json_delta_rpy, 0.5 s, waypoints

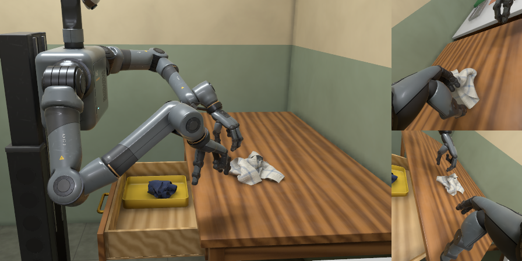R 480 -247 919, 2 1 -100, 76 65 2, 96, tips 17 -13 122, 29 106 123, 6 107 124, -13 41 67. L 571 71 902, 3 -1 -100, -82 57 -3, 44, tips 17 -17 124, 26 -77 125, 6 -77 125, -13 -40 67. Base. Camera 382 -1313 1376, 5 96 -29, 100 -5 1

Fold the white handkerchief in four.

{"right": {"position": {"x": 0.0, "y": -0.1, "z": -0.1}, "thumb": {"thumb_x": -0.2, "thumb_y": 0.0, "thumb_z": 0.3}, "index": {"index_x": 0.3, "index_y": 0.5, "index_z": -0.1}, "middle": {"middle_x": 0.0, "middle_y": -0.2, "middle_z": 0.0}, "ring": {"ring_x": 0.2, "ring_y": 0.0, "ring_z": -0.1}}, "left": {"position": {"x": 44.9, "y": 11.2, "z": -18.2}, "rotation": {"roll": 0.0, "pitch": 0.0, "yaw": 0.6}, "grip": 0.38, "thumb": {"thumb_x": 0.0, "thumb_y": -4.8, "thumb_z": -0.5}, "index": {"index_x": -0.2, "index_y": 4.4, "index_z": -0.5}, "middle": {"middle_x": 0.0, "middle_y": 4.1, "middle_z": -0.5}, "ring": {"ring_x": 0.0, "ring_y": 0.0, "ring_z": -0.6}}}
